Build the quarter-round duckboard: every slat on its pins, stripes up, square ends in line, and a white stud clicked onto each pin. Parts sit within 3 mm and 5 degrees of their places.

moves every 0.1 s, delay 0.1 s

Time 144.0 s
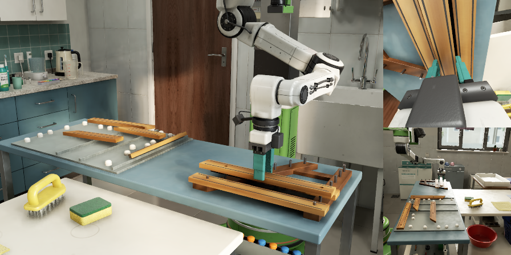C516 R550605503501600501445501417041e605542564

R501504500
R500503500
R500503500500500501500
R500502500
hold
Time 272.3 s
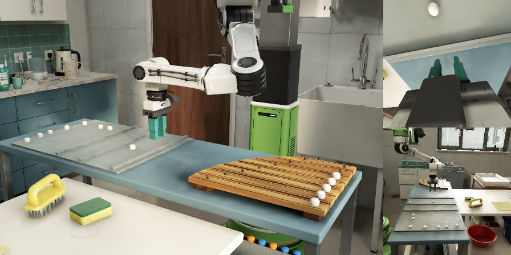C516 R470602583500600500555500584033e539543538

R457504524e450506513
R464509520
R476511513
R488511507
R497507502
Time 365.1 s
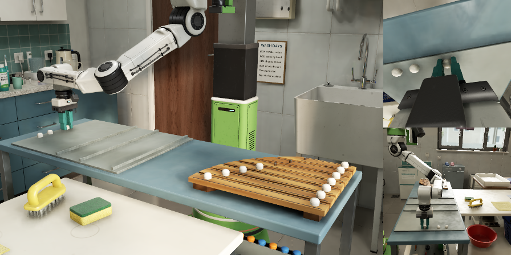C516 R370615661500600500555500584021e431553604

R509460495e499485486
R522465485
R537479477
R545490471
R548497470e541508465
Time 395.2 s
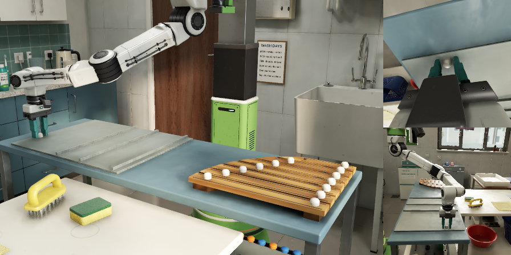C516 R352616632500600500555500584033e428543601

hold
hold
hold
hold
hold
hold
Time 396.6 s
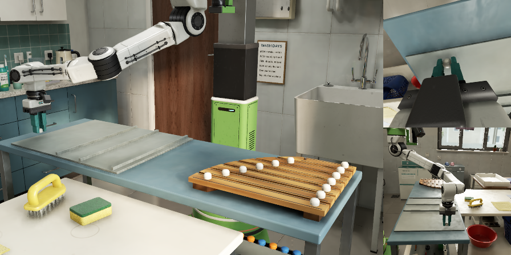C516 R353609632500600500555500584021e428540598

R540477486e530499464
R550490482e539506462
R554497481e542508465
R554500481e545508468
R554501482e546508472
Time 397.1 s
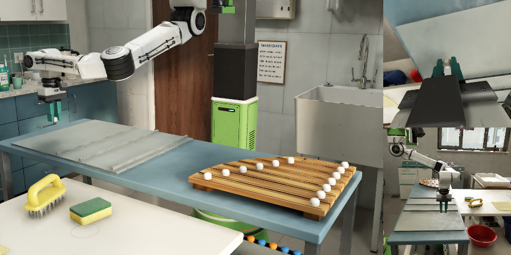C516 R373598625499600500555500584021e444539581

R554501482e548507474
R555500481e550507477
R555500481e552505479
R554501481e554503482
R554501481e556501485
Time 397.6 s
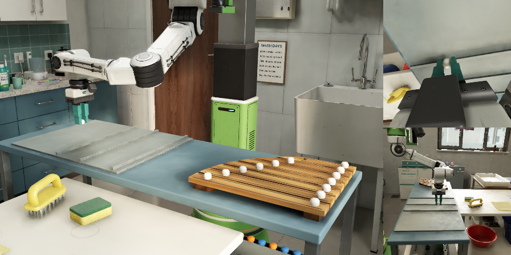C516 R402598615500600500555500584021e470542568

R554500481e558499488
R554500481e560497491
R554500481e562494495
R554500482e564492499
R553501482e566490503
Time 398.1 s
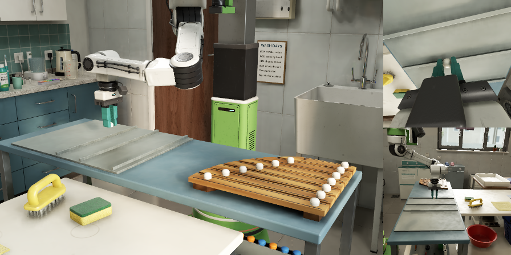C516 R430598605500600500555500584021e501541562

R553501481e567488508
R553500481e568485513
R554499481e568481519
R553499481e567479524
R553500481e563476529
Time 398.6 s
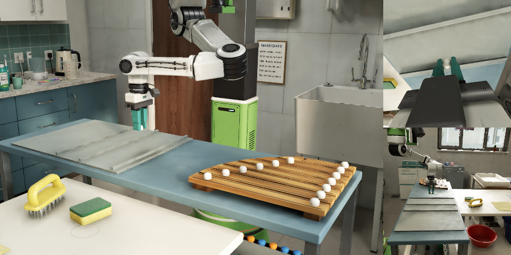C516 R459598596500600500555500584021e537534568

R553500482
R554499481
R554500481
R553500481
R553500481
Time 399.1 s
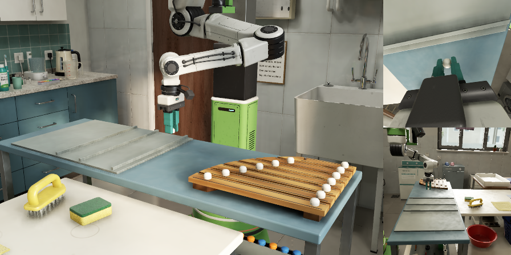C516 R488598586500600500555500583021e568521588

R553499481
R553500481
R553500481
R553500481
R553500481
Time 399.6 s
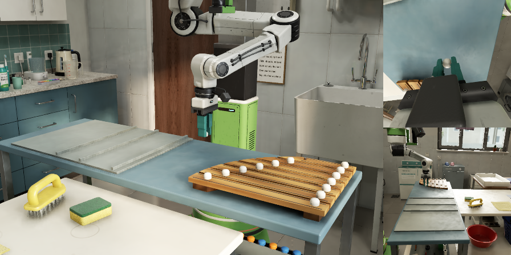C516 R516599576500600500555500584021e584509611

R553500482
R553500482e508492524
R553499481
R554500481
R553500481
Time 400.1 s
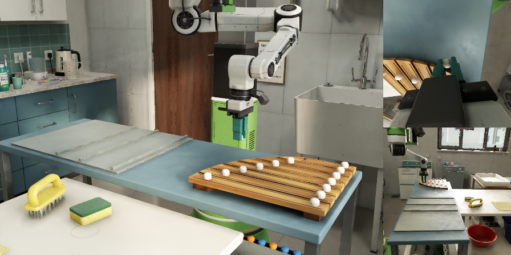C516 R544598566500600500555500584021e589504626

R553499481e502502508
R553500481e501503504
R553500481e500504500
R552500482e499507497
R548501483e499510495
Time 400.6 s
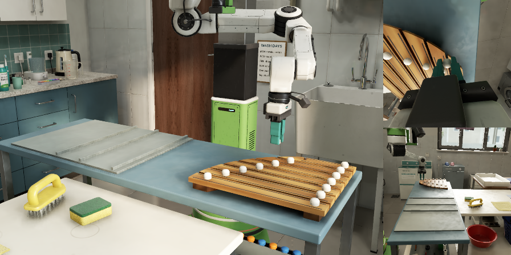C516 R573599556500600500555500584021e590506630

R541505486e498511494
R527507490e498511494
R515507495e498506495
R505508498e499506498
Re500501500
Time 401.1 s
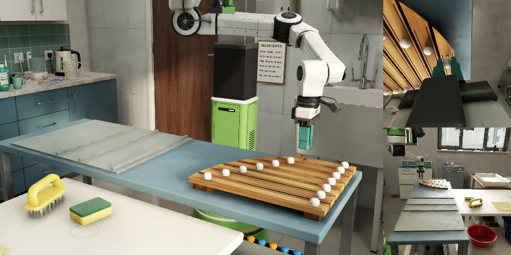C516 R591601550500600500555500584021e589512627

hold
hold
hold
hold
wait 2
R500504500
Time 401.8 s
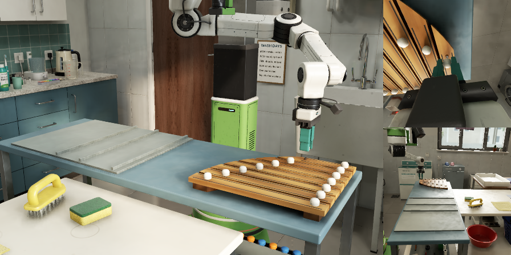C516 R592602550500600500555500584021e589512626

R500508500
R500511500
R500512500
R500511500
R500508501
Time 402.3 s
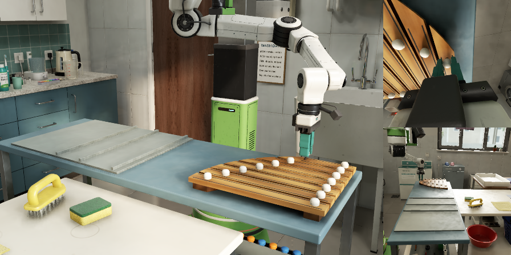C516 R592607550500600500555500584021e589515626

R500506501
R500505500
hold
hold
hold
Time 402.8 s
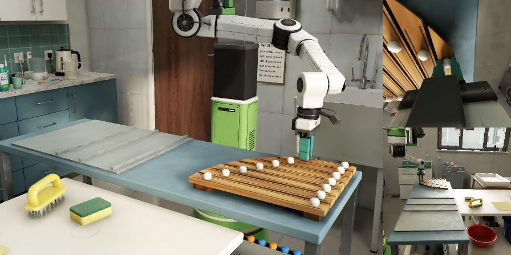C516 R592609550500600500555500584021e588517625

R500504500
R500507500
R500508500
R500509500
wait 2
R500505500
R500502500
R500500500
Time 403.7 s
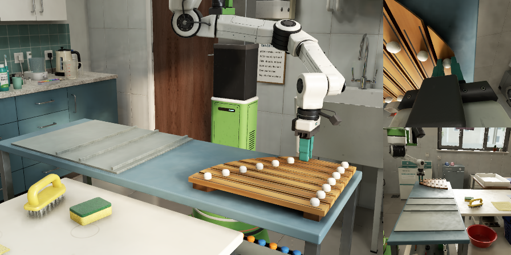C516 R592610550500600500555500584021e588518625

R500498500
hold
hold
R500498500500500501512
hold
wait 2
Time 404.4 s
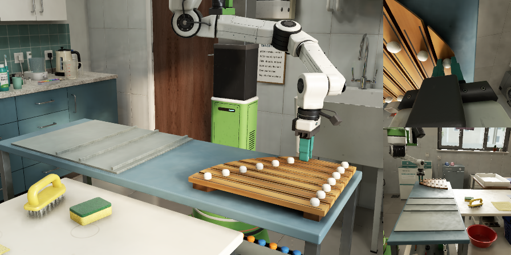C516 R592610550500600500555500584021e588518626

hold
hold
hold
hold
R500493500e501492501
R499484499e501486499
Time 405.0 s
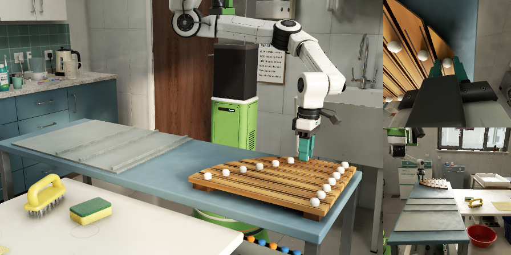C516 R592609550500600500555500584033e588518626

R498471496
R497463493
R498475494e501497503
R500490497e500516506
Re500525508
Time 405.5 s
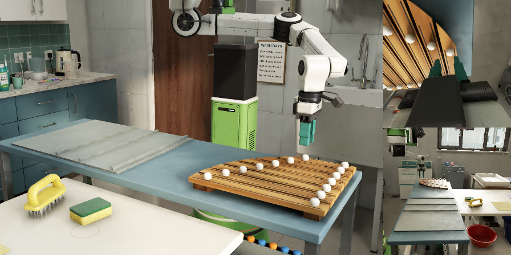C516 R591597548500600500555500583033e589511626

Re499525507
Re498528507
R498495497500500499540e496524502
R494483485500500499540
R490469472500500500540
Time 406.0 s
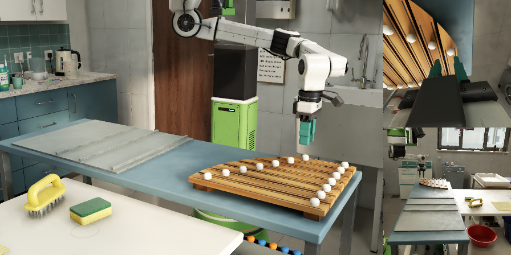C516 R590595547500600500555500584033e588525629

R487465463500500500540
R486467459500500500540
R485469457500500500540
R486470458500500500537
R487473462e482482462
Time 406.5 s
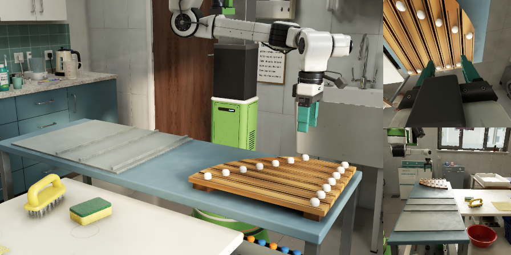C516 R584578526500600500555500584070e583517611

R488477468e483484469
R492484478e487489478
R495491487
R499496495
hold
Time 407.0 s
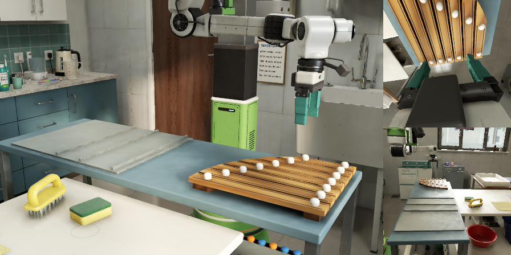C516 R579569513500600500555500584094e575511596

hold
R500500500
hold
hold
hold
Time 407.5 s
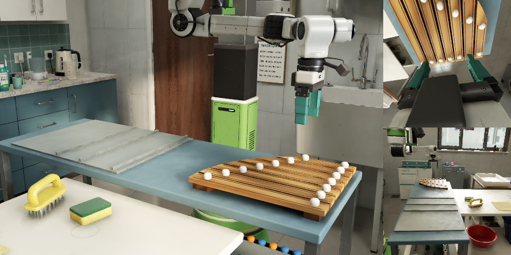C516 R579569513500600500555500584094e575511596

hold
hold
hold
hold
hold
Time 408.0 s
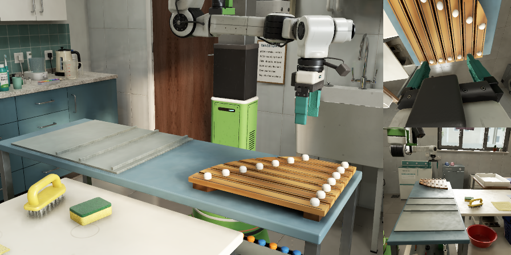C516 R579569513500600500555500584094e575511596

done
